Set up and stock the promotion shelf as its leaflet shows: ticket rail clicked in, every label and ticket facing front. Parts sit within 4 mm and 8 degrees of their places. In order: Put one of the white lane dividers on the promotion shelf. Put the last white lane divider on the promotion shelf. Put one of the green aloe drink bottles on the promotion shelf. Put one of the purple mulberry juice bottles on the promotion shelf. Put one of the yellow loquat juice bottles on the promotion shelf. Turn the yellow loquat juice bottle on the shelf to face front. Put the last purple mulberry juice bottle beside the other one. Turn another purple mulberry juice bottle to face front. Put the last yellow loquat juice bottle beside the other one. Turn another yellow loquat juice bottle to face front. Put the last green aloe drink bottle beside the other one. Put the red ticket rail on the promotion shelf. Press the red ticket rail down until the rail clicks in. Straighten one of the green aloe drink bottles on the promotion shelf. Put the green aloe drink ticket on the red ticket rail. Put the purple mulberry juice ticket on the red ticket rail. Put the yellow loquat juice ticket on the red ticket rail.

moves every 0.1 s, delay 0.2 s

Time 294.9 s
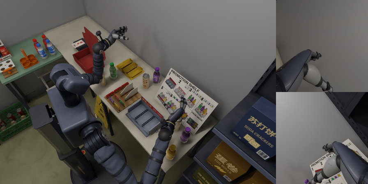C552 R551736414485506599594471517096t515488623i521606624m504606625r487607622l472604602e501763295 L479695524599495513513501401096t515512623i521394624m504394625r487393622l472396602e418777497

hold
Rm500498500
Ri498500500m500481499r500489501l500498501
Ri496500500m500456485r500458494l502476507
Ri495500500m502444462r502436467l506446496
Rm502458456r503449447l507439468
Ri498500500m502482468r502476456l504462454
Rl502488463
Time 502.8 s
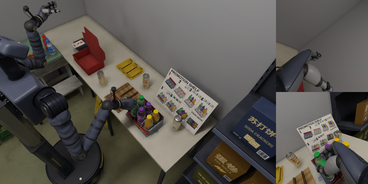C552 R487764440515565575598500480012t515528625i515566626m507544574r490540566l479539559e416769347 L361667559588495547547501412096t515512623i521394624m504394625r487393622l472396602e314749512

R481500523490485501500t501507499i501492499m500500499r500500499l500500499
R482503522489484500500t501510497i502489497m500500497r500500497l500500498
R483507520489484499500t500501501i500500501m500500501r500500501l500500501
R489516514490485498500t499499501i499501501m500500501r500500501l500500501
R495524508490485498500t500503499i500497499m500500499r500501500l500500499
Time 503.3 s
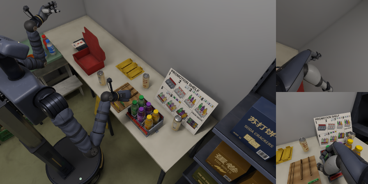C552 R475764451495579561600500509001t516534623i517557624m506544573r490540565l479539558e432764351 L361667559588495547547501412096t515512623i521394624m504394625r487393622l472396602e314749512

R497529504490485498500t499499501i499503501m500500501r500500501l500500501
R499530503490485497500i499504501l500500501
R500529503490485496500
R500529503491485496500t500498500
R499529502491485495500
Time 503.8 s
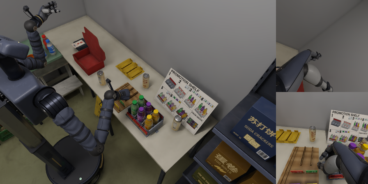C552 R471777455484590541593500537002t515534624i516560625m506543574r490540566l478539559e440760351 L361667559588495547547501412096t515512623i521394624m504394625r487393622l472396602e314749512

R499528502492486494500
R499527501493488495500
R499526501495491496500
R500521501497494498500
R500516500498497499500
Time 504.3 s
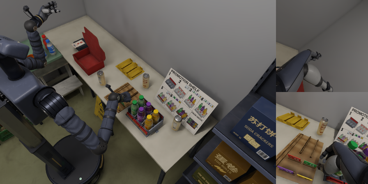C552 R471794456484596521580500561005t515532624i515561625m506544574r490540566l478539560e444757352 L361667559588495547547501412096t515512623i521394624m504394625r487393622l472396602e314749512

R500508500
hold
hold
hold
hold
R498507501e499500500
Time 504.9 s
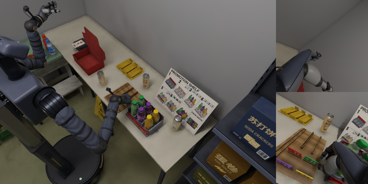C552 R471801456485597517576500565005t515532624i515561625m506544574r490540566l478539560e443758353 L361667559588495547547501412096t515512623i521394624m504394625r487393622l472396602e314749512

R497514502
R497515502
R497512501501501500500
R498507501
hold
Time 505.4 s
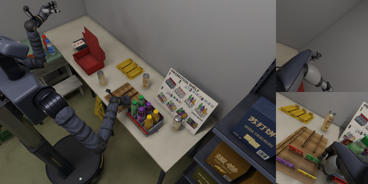C552 R470806457485597517576500565005t515532624i515561625m506544574r490540566l478539560e442759353 L361667559588495547547501412096t515512623i521394624m504394625r487393622l472396602e314749512

R500500500
Rt500504500i500496500
Rt500505500i500495500
Ri500495500
Rt500504500i501494500
Rt500504500i501494500
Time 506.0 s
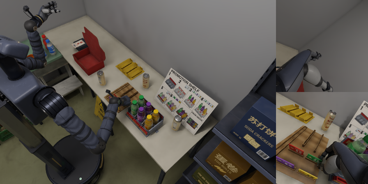C552 R470807457485597518577500564001t515535624i516558626m506544574r490540566l478539560e441760353 L361667559588495547547501412096t515512623i521394624m504394625r487393622l472396602e314749512

Rt500504500
Rt500504500
Rt501503499i501495498m500500499r500500499l501500499
Rt501505498i501493498m500500497r500500497l501500497
hold
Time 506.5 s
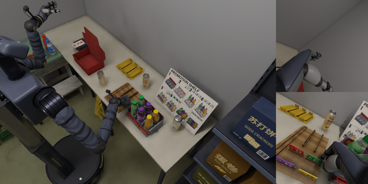C552 R470807457485597518577500564000t515539625i517553626m506543574r490540566l478539560e441760353 L361667559588495547547501412096t515512623i521394624m504394625r487393622l472396602e314749512

Rt500507498i501492498m500500497r500500497
R500499500m500500497r500500497l500500498
R500492500m500500497l500500498
R500483499
R498476498500500499500m500500497r499501498l500501498
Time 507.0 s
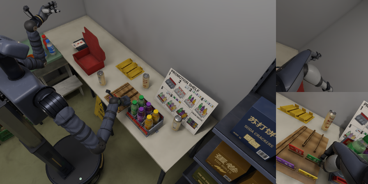C552 R470807457485597518577500564000t515539624i517552626m506544570r491540562l479539557e441760353 L361667559588495547547501412096t515512623i521394624m504394625r487393622l472396602e314749512

R495471494502500497500
R487474483504500495500
R479480469506500493500
R481488458508500491500
R489494452508500490500
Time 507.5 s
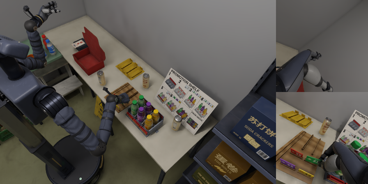C552 R467795454490597521577495564000t515539624i517552626m506544567r490541560l479540554e442756347 L362667560588495547547501412096t515512623i521394624m504394625r487393622l472396602e314749512

R504497452507499491500
R520498458507499491500
R534500470508500491500
R541503481507500491500
R535510489505500493500
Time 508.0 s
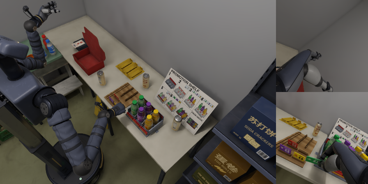C552 R467790430506594535573472562000t515539624i517552626m506544566r490541560l478540554e428743320 L361667559588495547547501412096t515512623i521394624m504394625r487393622l472396602e314749512

R525517494504500495500
R513518497503501497500
R504514499
R500508500
hold
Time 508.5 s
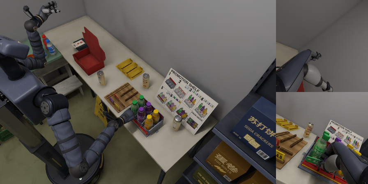C552 R483796425516589544569458559000t515539624i517552626m506544566r490541560l478540554e425744319 L362667559588495547547501412096t515512623i521394624m504394625r487393622l472396602e314749512

hold
Rt502507498r500501499
hold
R499500500501504501500
R499501500503508502500
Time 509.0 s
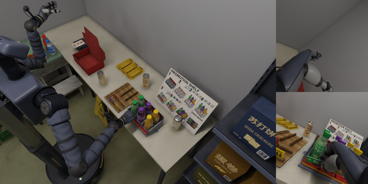C552 R483798425517588544570458558000t515539624i517552626m506544566r490541559l478540554e424745320 L361667559588495547547501412096t515512623i521394624m504394625r487393622l472396602e314749512

R499502500504509502500e480517507
R499502501503509502500
R501503501502506502500
R502505502
R502506501500500500500
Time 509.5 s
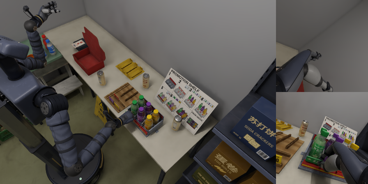C552 R483799425520587546578458546000t515539624i517552626m506544566r490541559l478540554e416752323 L361667559588495547547501412096t515512623i521394624m504394625r487393622l472396602e314749512

R501505501
R501502502
R502501503
R504501504
R504501505
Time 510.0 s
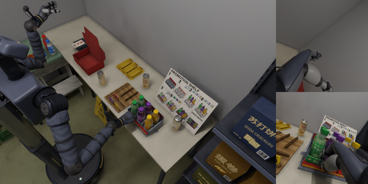C552 R484801426520587546579458545000t515540624i517552626m506544566r490541559l478540554e415754325 L361667559588495547547501412096t515512623i521394624m504394625r487393622l472396602e314749512

R504501505
R504501504
R503503502
R501504501
R501503500
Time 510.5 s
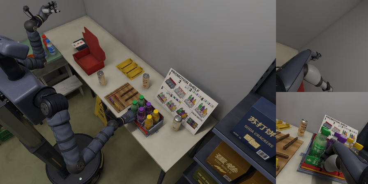C552 R486801428520587546579458545000t515539624i517553626m506544566r490541559l479540554e417755326 L361667559588495547547501412096t515512623i521394624m504394625r487393622l472396602e314749512

hold
hold
hold
R499502499t501504499i500496499
R497501499t500499500i500499500
R497494498t500498500i500501500
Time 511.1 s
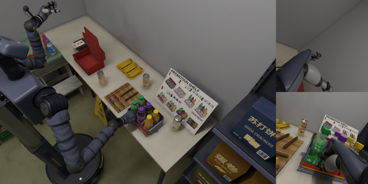C552 R486802428520587546579458546000t515539624i517553626m506544566r490541559l478540554e417755327 L361667559588495547547501412096t515512623i521394624m504394625r487393622l472396602e314749512

R497485498t500497500i500502500
R495476498499500501500t500496500i500503500
R491472500498499502500t500501500i500501500
R483477511496497505500t500494500i498513501m500500504r500500502l500500502
R475486525494496508500t500496500i498513501m500500506r500500503
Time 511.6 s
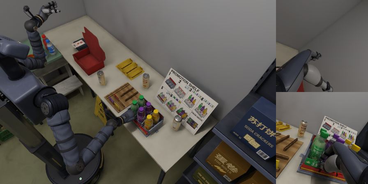C552 R484796427519587545579459546000t515536624i517552626m506544566r490541559l479540554e418753324 L362667559588495547547501412096t515512623i521394624m504394625r487393622l472396602e314749512

R471496534493496509500i498512501m500500506r500500504e527505519
R468504538492495509500i499507500m500500504l500500502
R467507539491495508500i500505499r500500502
R467507538491495508500r500500502l500500502
R468506538492495509500i500501498
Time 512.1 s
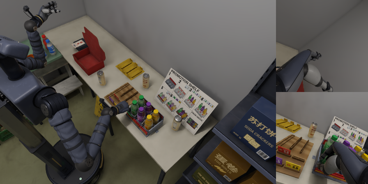C552 R470791440504593536580475555004t514532624i515559627m506543573r490541563l478540556e430752330 L362667559588495547547501412096t515512623i521394624m504394625r487393622l472396602e314749512

R470507536492495508500i500499499r500500502
R475510530493496506500r500499501l501500501
R481513523495498505500r500499501
R489513513497499503500r500499501
R495512505499499501500l500499501
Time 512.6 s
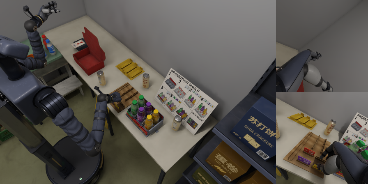C552 R453796459489597520577496564005t515532624i516561626m506543574r490541565l478540558e434764353 L361667559588495547547501412096t515512623i521394624m504394625r487393622l472396602e314749512

hold
R500502499
hold
hold
R500507502
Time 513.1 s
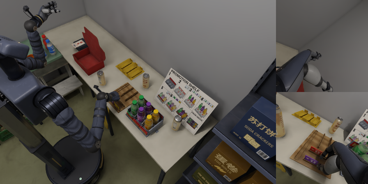C552 R449801462486597517576500565005t515532624i516561626m506543574r490540566l478539559e432767358 L361667559588495547547501412096t515512623i521394624m504394625r487393622l472396602e314749512

R499514504500501501500
R498515504
R498512503500500500500
R498507502
hold
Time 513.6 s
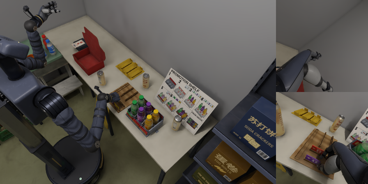C552 R449805463485597517577500564005t515532624i516561626m506543574r490540566l478539559e430768359 L361667559588495547547501412096t515512623i521394624m504394625r487393622l472396602e314749512

hold
Rt500505500i500495500
Ri501494500
Rt501505500i501493500
Rt500505500i501493500
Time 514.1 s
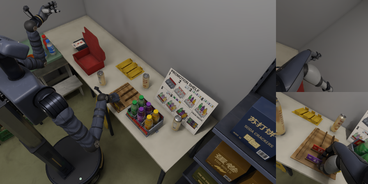C552 R449807464485597517576500565002t515534625i516559626m506543574r490540566l478539559e430768359 L361667559588495547547501412096t515512623i521394624m504394625r487393622l472396602e314749512

Rt500505500
Rt500505500
Rt500503499i500496499
Rt501507497i501493498m500500498r500500498l501500498
Rt501506497m500500497r500500497
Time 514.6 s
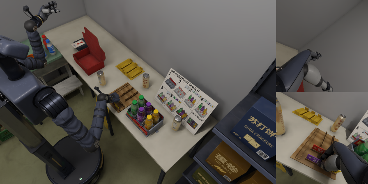C552 R449807464485597517576500564000t515539625i517552626m506543574r490540566l478539559e430768359 L361667559588495547547501412096t515512623i521394624m504394625r487393622l472396602e314749512

R500499500t501508497i502492497m500500497l501500497
R500493500i501493498m500500497r500500497e505497500
R500485499t500508498m500500497r500500497l500500498
R501477498
R504472496501500499500i501492497m500500497r500501498l500501498
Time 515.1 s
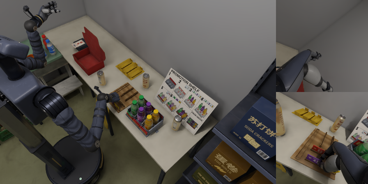C552 R449805464485597517576500565000t515539624i517552626m506544570r490540563l479539556e430768359 L361667559588495547547501412096t515512623i521394624m504394625r487393622l472396602e314749512

R511472487502500497500
R519475476503500496500
R525482468504500495500t501507498r500501499
R530490464505500494500
R531493462505500494500
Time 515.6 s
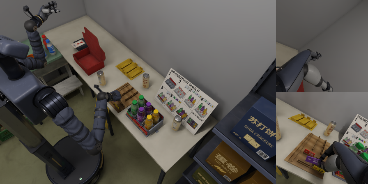C552 R455791456490597521576494564000t514539624i517552626m506544566r490541560l479540554e435763353 L361667560588495547547501412096t515512623i521394624m504394625r487393622l472396602e314749512

R531493462505500494500
R531493463505500494500
R531494463505500494500e498464463
R531494462505500494500
R531494461505500494500
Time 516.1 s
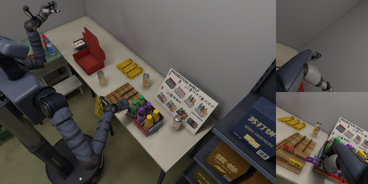C552 R473787436501595530575479563000t514539624i517552626m506544566r490541560l479540554e437746329 L361667559588495547547501412096t515512623i521394624m504394625r487393622l472396602e314749512

R531494462505500494500
R530496463505500493500
R526507467505500494500
R522520473504501495500
R514527483503501496500
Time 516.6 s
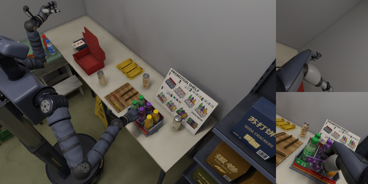C552 R490784416512591540571464561000t514539624i517552626m506544566r490541560l479540554e433729314 L361667559588495547547501412096t515512623i521394624m504394625r487393622l472396602e314749512

R506528493502500497500t502507498i501493498m500501500r499501499l500500499
R502522498
R500515499
R499508500
hold
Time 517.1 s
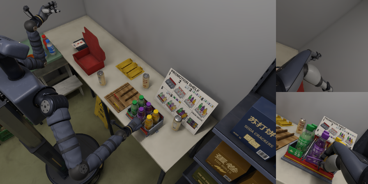C552 R496797410517588544569458559000t515539625i517552626m506544566r490542559l478540553e429734314 L361667559588495547547501412096t515512623i521394624m504394625r487393622l472396602e314749512

hold
hold
R500500499502504501500
R500501499504508502500
R500501500504509503500
R500501501503508503500
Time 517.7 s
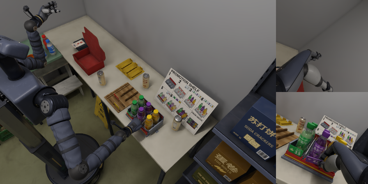C552 R496798410517588544571458557000t515539625i517551626m506544566r490542559l478540553e427737315 L362667559588495547547501412096t515512623i521394624m504394625r487393622l472396602e314749512

R501503502502505501500
R502505502
R502506501
R501504501
R501502501
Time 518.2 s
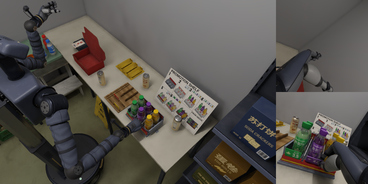C552 R496800410519587546578458546000t515539625i517551626m506544566r490542559l478540553e420745318 L361667559588495547547501412096t515512623i521394624m504394625r487393622l472396602e314749512

R502500502
R504500503
R505500504
R505501504
R504501503
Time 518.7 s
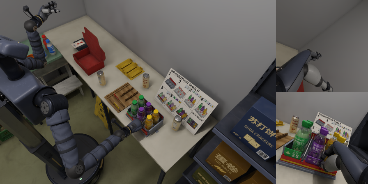C552 R497801411519587546578458546000t515539625i517551626m506544566r490542559l478540553e421746319 L361667559588495547547501412096t515512623i521394624m504394625r487393622l472396602e314749512

R502503502
R501505501
hold
R500501501
hold
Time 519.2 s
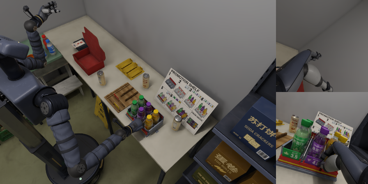C552 R499802412519587546578458546000t515538625i517552626m506544566r490542559l478540553e423747320 L361667559588495547547501412096t515512623i521394624m504394625r487393622l472396602e314749512

hold
R499502500t502507498i501495498
R498501499t500502499i500498499
R498495498t500499500i500501500
R497486497t500497500i500501500
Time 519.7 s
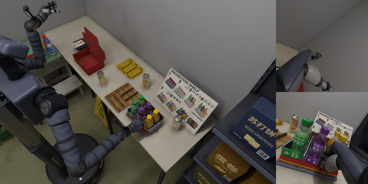C552 R498802412519587546578458546000t515538625i516552626m506544566r490542559l478540553e422747320 L361667559588495547547501412096t515512623i521394624m504394625r487393622l472396602e314749512

R495477496500500501500t500497500i499503500
R491472498499500502500t501500500i500501500
R484474509497498503500t500495500i498513501m500499503r500499503l500500502
R478479521495497506500t500497500i498514502m500499505r500499504e514489498
R473488531493496507500i499509500m500500506r500499504e519497506
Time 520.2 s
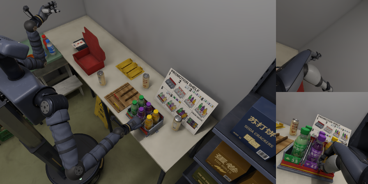C552 R495792412517588545579460547000t515536625i517550625m506544566r490542559l478540553e422742316 L361667559588495547547501412096t515512623i521394624m504394625r487393622l472396602e314749512

R470496536493496507500m500500504r500498503l500500502e519507514
R469499538493496508500r500499503e520512520
R468499538492496508500m500500502r500500502e522514525
R468500538492496507500r500500502l500500502
R469501537493496507500r500500501
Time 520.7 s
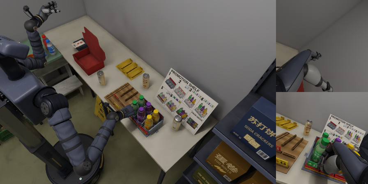C552 R479788429502594534579478556005t515532625i515561626m506544573r490540565l478540556e430743321 L361667559588495547547501412096t515512623i521394624m504394625r487393622l472396602e314749512

R471506534493496507500
R475513530493496507500l501500501
R484520520494496505500
R492525509496497504500
R497522503l500499501
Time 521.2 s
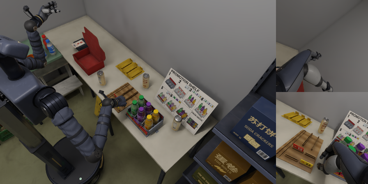C552 R463792447488597520577496564005t515532625i515562626m507544574r490540566l478540558e438754340 L361667559588495547547501412096t515512623i521394624m504394625r487393622l472396602e314749512

R499515500
R500507499500500500500
R500502500l501500500
hold
hold
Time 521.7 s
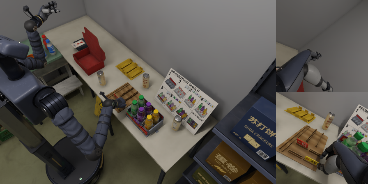C552 R461801448485597517576500565005t515532625i515562626m507544574r490540566l478539559e437757344 L361667559588495547547501412096t515512623i521394624m504394625r487393622l472396602e314749512

R499507500500501500500
R498514501
R497515501
R497512501
R499507501
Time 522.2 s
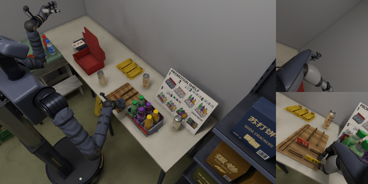C552 R461805449485597517576500565005t515532625i515562626m507544574r490540566l479539559e436759344 L361667559588495547547501412096t515512623i521394624m504394625r487393622l472396602e314749512

hold
R500500500
Rt500505500i500494500
Rt500506500i501493500
Rt500506500i501492500
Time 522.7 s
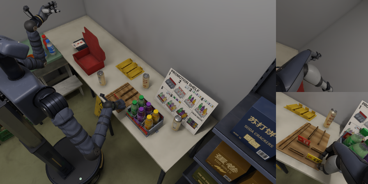C552 R460807449485597517576500565005t515532625i515561626m507544574r490540566l479539559e434760345 L361667559588495547547501412096t515512623i521394624m504394625r487393622l472396602e314749512

Rt500506500i501493499
Rt500506500
Rt500504498i501494498m500500499
Rt501506497i502492497m500500497r500501498l500500498
Rr500500497
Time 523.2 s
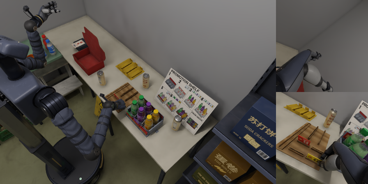C552 R460807449485597517576500565000t515539625i516553626m506544574r490540566l479539559e434760345 L361667559588495547547501412096t515512623i521394624m504394625r487393622l472396602e314749512

Rt501507498i501492498m500500497l500500497
R500499500t500507498m500500497r500500497
R500492500m500500497r500500497l501501498
R501484500m500500497l501501498
R501477499
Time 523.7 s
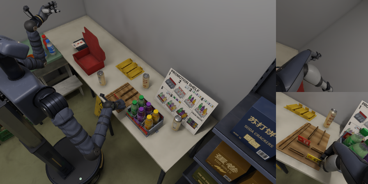C552 R460807449485597517576500565000t515539624i517552626m507544570r490540562l479540556e434760345 L361667559588495547547501412096t515512623i521394624m504394625r487393622l472396602e314749512

R503473495500500499500m500500498r500501498l500500498
R511472486502501497500e512482483
R520475476504500496500e511473471
R527482468505500495500
R530490464505500495500
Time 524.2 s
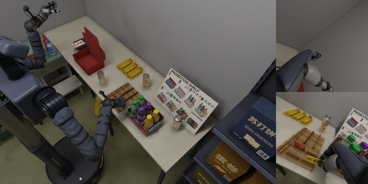C552 R464793445489597519577496564000t515539624i517552626m507544567r490541559l479540553e438755341 L361667560588495547547501412096t515512623i521394624m504394625r487393622l472396602e314749512

R531493462505500494500
R531493462505500494500
R531494463505500494500
R532494463505500494500
R532494462505500494500
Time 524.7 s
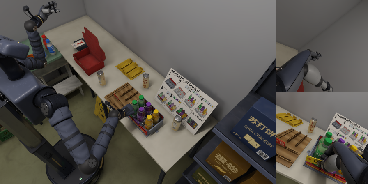C552 R481788425499596529575482563000t515539624i517552626m507544567r490541559l479540553e438737322 L361667559588495547547501412096t515512623i521394624m504394625r487393622l472396602e314749512

R532494462505500493500
R531494462504500493500
R530496463504500494500
R527507467505500494500
R523519473505500495500
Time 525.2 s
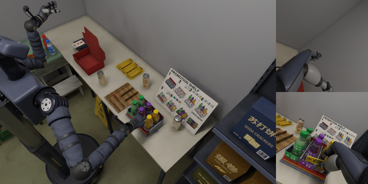C552 R499784405510592538572467561000t515539624i517552626m507544567r490541559l479540553e436719311 L361667559588495547547501412096t515512623i521394624m504394625r487393622l472396602e314749512

R514526483503501496500
R507527492502501497500t502507498i501493498r500501500
R502522497
R499515499
R499508500
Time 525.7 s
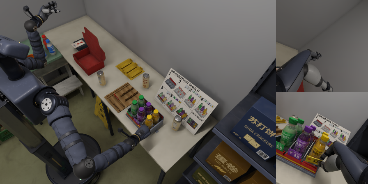C552 R508795395517588544569458558000t515539624i517552626m507544567r490541559l479540553e439717312 L362667559588495547547501412096t515512623i521394624m504394625r487393622l472396602e314749512

hold
hold
hold
R499501500501503502500
R499501500503507503500
R500501501504508503500
